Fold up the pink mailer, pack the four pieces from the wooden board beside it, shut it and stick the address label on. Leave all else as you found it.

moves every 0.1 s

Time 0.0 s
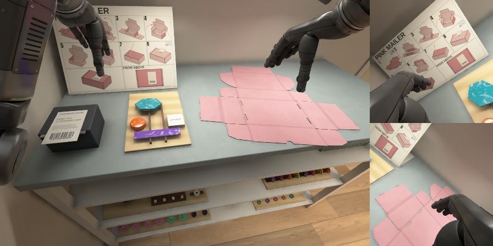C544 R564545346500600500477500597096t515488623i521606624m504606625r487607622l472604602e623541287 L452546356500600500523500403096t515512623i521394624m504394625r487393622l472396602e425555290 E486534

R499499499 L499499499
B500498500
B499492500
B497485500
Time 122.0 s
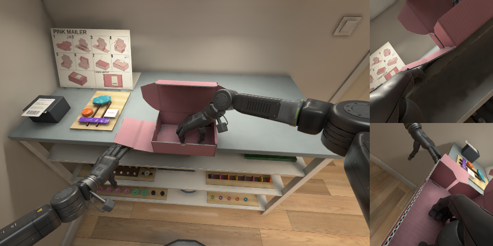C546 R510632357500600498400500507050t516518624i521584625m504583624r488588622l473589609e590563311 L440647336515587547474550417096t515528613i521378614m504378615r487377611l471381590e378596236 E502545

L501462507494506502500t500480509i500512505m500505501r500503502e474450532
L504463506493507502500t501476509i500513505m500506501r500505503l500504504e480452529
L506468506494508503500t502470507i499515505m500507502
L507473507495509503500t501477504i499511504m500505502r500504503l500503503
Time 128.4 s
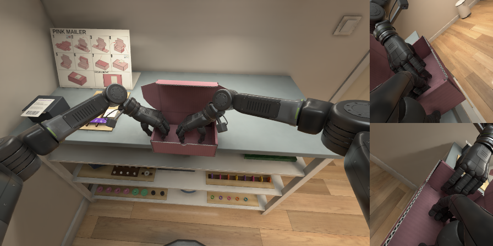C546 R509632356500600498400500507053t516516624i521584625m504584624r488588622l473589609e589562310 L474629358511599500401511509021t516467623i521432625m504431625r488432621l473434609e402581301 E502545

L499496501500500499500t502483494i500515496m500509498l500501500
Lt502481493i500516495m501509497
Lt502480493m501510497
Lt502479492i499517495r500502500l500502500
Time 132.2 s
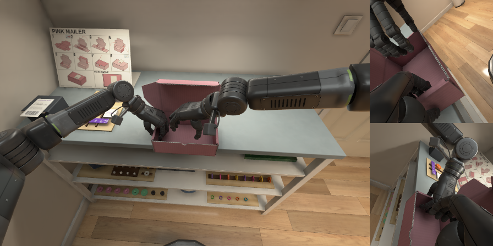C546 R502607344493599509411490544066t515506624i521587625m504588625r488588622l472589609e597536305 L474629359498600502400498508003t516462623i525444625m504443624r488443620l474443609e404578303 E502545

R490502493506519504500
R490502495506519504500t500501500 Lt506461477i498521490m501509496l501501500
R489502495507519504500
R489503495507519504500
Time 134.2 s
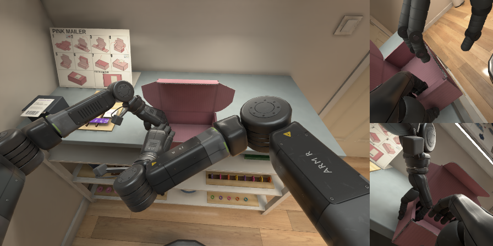C546 R481612336508585552512447584054t515512624i521581625m504582625r488583622l473584609e545563315 L474629359498600502400498509003t516460623i520442625m505442624r487442620l472444609e405578303 E502545

hold
hold
hold
hold
R501499499
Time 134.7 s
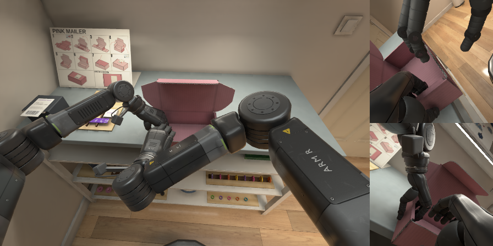C546 R481612336509585552514447584054t515512624i521581625m504582625r488583622l473584609e544561315 L475629359498600502400498509003t516460623i520442625m505442624r487442620l472444609e405578303 E502545

R502499499
Li499522490l501502499
hold
hold
R491504510502498500500e498511498 L501506497t504465480i498520491m500508497r501502500
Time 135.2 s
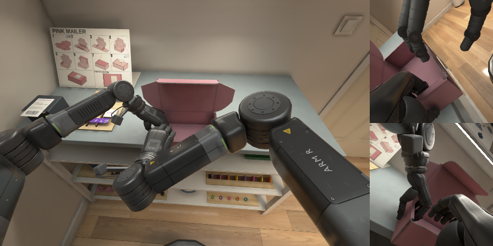C546 R482612336509585552514447584054t515512624i521581625m504582625r488583622l473584609e545561315 L475629359498600502400498508003t516460623i522442625m505443624r488442620l473444609e405578303 E502545

R483509519503496500500e497521496 L501508497t503472485i498517493m500506497r501501500l499501500
R485513516e499526495 L501511497t502478490i498513495m500504498
R493514507501498501500e501525495 L501513497t501482492i499510496m500503499r500500501
R499512502501499501500e503521496 L500515497t501485494i500508497m500502500r500499501
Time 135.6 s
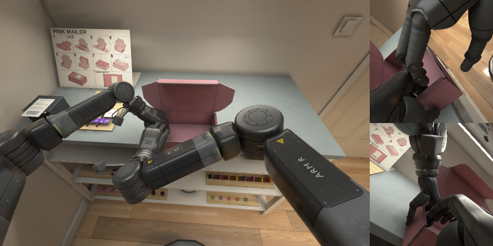C546 R476616342508583555511445583054t515512624i521581625m504582625r488583622l473584609e544571313 L475629359498600502400498508004t516461623i520442625m505442624r488442620l473444609e405579303 E502545

R501509501e503515497 L500516498t501488496i500507498m499503499r499500500
R501507501e502513497 L500515498t501489497
R501507500e501513496 Lt501490497i500506498m500503499
R501509500e502513496 Lt501490497m500501500
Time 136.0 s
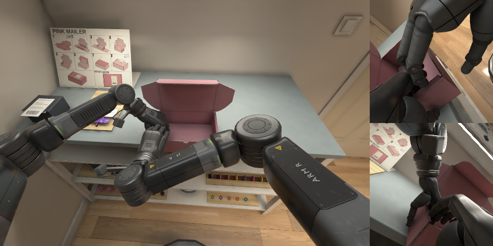C546 R476619342507582556511443582056t515512624i521584625m504582625r488583622l473584609e545576312 L475631359498600502400498508005t515462623i520443625m504443624r487442621l472444609e405580303 E502545

R502510501e503512496 Lt501491497i500505498
R502509502i501495501 Li500505499
Ri501493501
Ri501492501 Lt501492498i500505499
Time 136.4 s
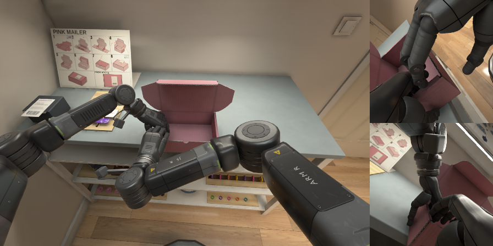C546 R475620343507582557511442581057t515512624i521587625m504582625r488583622l473584609e545579312 L475632360498600502400498508005t515462623i521442625m504442625r487442621l472444609e405580304 E502545

Ri501491501
Ri501490501 Ll501500500
Ri501489501 Lt501491497
Ri501488500
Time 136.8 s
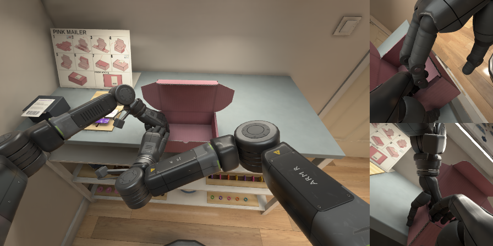C546 R475620343507581558511442581057t515512624i521586626m504582625r488583622l473584609e545579312 L475632360498600502400498508005t515463624i521442625m504442625r487442621l473444609e405580304 E502545

R502502500497500500500 L500505499
R501493494499500500500i500487500e503507498 L501503499
R510484490496499500500i500487500e516513498 L501501499500500500500t501496499i500502499m500501500
R529476489489498501500e537510501 L501499499501500500500t499500500i499500500m500501500
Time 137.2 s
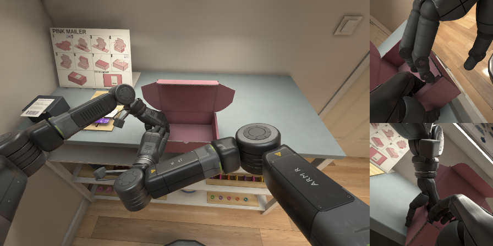C546 R477617340506582556511443582051t515512624i521575626m504582625r488583622l473584609e548581310 L475632359498600502400498508006t516463624i521442625m504442625r487442621l473444609e405580303 E502545

R544474494484497501500i500501500 L502498499t499501500i500499500m500499500r500499500l500499500
R546476498482497501500i500507500 L503496499501500500500t500502500i500499500m500498500r500498500l500498500
R538481505482497501500t500497500i499511500m500503500r500502500l500502500 L502487497t500500499i501500500m500499500r500499500l500499500e496492500
R526487515482497501500 L500473494t500500499i500499500m500499500r500499500l500499500e492486500
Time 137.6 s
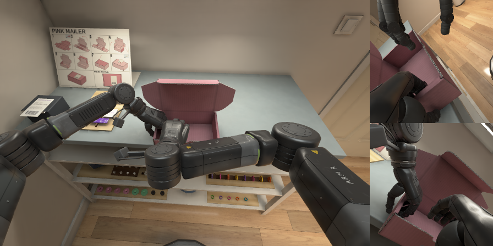C546 R493608338503594535508465593054t515512624i521580626m504582625r488583622l473585609e567580311 L475629358498600503400498508010t515465624i521440626m504440625r487441621l473443609e404578302 E502545

R518492524481497501500m500502500 L499463492t500505500i500495500m500495500r500495500l500494500e491483500
R514497529481497502500l500501500 L499460492t500510501i500491500m500492500r500492500l500490500
R512505532482498502500 L495464496498497498500t500506501i500495500m500495500r500495501l500492500
R511517531485498501500 L488474502494491496500t500507500i500494500m500494500r500494501l500491500
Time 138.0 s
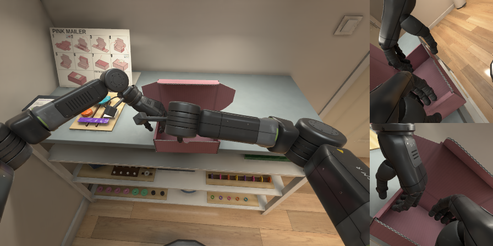C546 R499608349500600509504491599060t515509624i521584626m504584625r488584622l473587609e576577311 L474615356499600502400499507024t515472624i521433626m504434625r487434621l473434609e400572302 E502545

R508526527490499501500 L481482508492487494500t500504500i500497500l499494500
R504531520e501508497 L478489511491485493500t500505500i500496500m500495500r500495500l499494500
R502532514499500500500 L477492511491485493500i500497500r500496500l500496500
R501531511 L477493511490485493500t500504500i500497500m500497500r500496500l500496500
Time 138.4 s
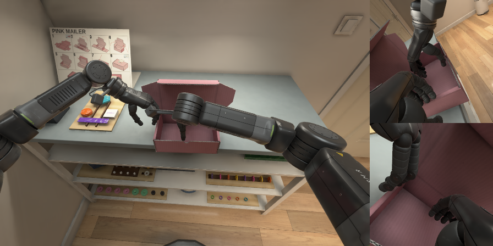C546 R501618357500600499503501600060t515509624i521584626m504584625r488584622l473587609e576580309 L467610359508599492401507489032t515476624i521430626m504429625r487430622l472427609e396571299 E502545

R501531511 L478492511490484493500t500504500i500496500m500496500r500496500l500496500
R501531511 L478493512491484493500
R502528509 L478493512491484493500t500503500i500497500m500497500r500497500l500497500
R501520504 L479493512491485493500
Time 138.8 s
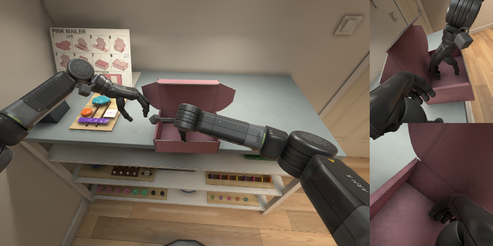C546 R501632363500600500503500600059t515509624i520582625m504584625r488584622l473587609e575585308 L457607365523596481408515463041t515481624i521425626m504425625r487425622l473423609e394572297 E502545

R501515499i501502500 L481493512491485493500t500504500i500497500m500497500r500496500l500497500e496498497
Ri501504500 L483495515491484493500r500497500e496497497
R502515498m500502501 L487496518491484493500l500498500
Ri502505500 L492496520491485493500
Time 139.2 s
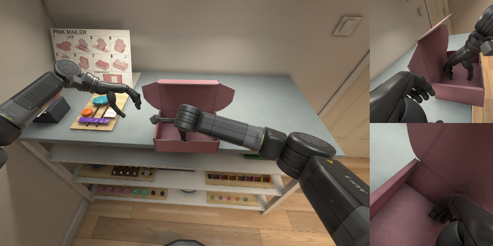C546 R501632365499600501503499600058t515509624i520581625m504583625r488584622l473587609e574585309 L450604371538590476421518442047t515484624i521422626m504422625r487421622l473420609e393571297 E502545

Rt500501501m501503501 L497497521490485492500
Ri502506500 L500498522490484493500
L504499523491484493500
Ri500504501m501504502 L507498524491485493500
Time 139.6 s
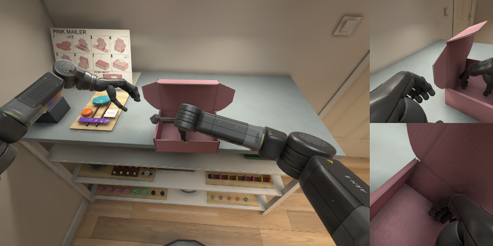C546 R501632365499600500503500600060t515509624i522585625m504583624r488584622l473587609e574585309 L450603378551582474436516425048t515484624i521422626m504422625r487421622l473419609e396572299 E502545

L509499524491485493500
Rm501505502 L509499525491484493500
L509500525491484493500
Rt501501501 L508500525491484493500
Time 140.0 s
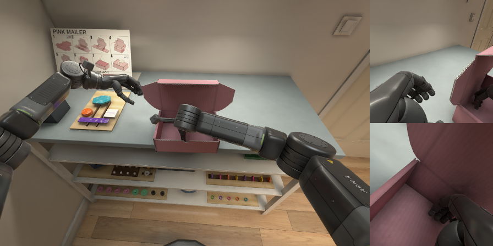C546 R501632365499600501503499600060t515509624i522585626m504583625r488584622l473587609e574585309 L453602389566572477458510410048t515485624i521422626m504422625r487421622l473419609e401573303 E502545

Ri499502500 L509500525490484493500
Rm500505502 L509500524491485493500
Rt501501500i499503500m500503501 L507499519493488494500
Rt501505499i500499499m500501500 L504499510
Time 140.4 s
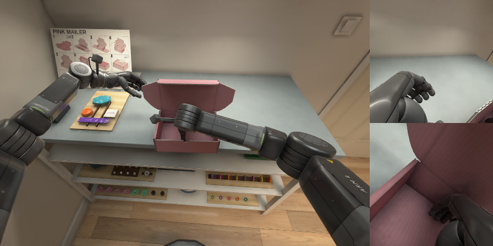C546 R501632364499600500503500600060t514509625i521585626m504583625r488584622l473587609e574585309 L457602399577562483478502403048t515485624i521422626m504422625r487421622l473419609e406573306 E502545

Rt501510499i500497500m500499500
Rt501511500i500496500m500498500
R502515497t501509500m500499500
Rt501507500i500497500
Rt501505500i500498500m500500501
hold
Rt501504500i500499500 L502500500
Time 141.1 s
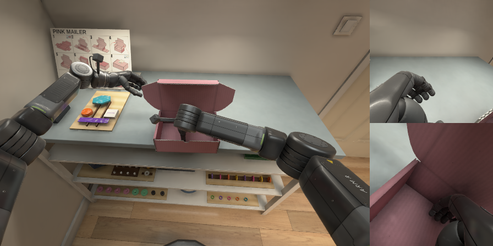C546 R501632365499600500503500600060t514508624i521585625m504583625r488584622l473587609e574585309 L457601399577561484479501402048t515485624i521422626m504422625r487421622l473419609e406573306 E502545

Rt501503500
L501500500
Rm500501501
hold
Rt501503501 L503500500
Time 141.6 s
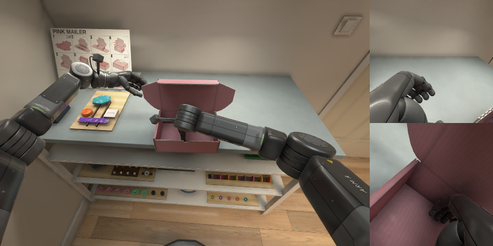C546 R501632365499600501503499600061t514508624i521585625m504583625r488584622l473587609e574585308 L457601399577561484479501402048t515485624i521422626m504422625r487421622l473419609e406574306 E502545

L512502499e498498499
L522504497499499500500e498499500
L528504496e501503501
Rt501502500 L527504494499500501500e501504499
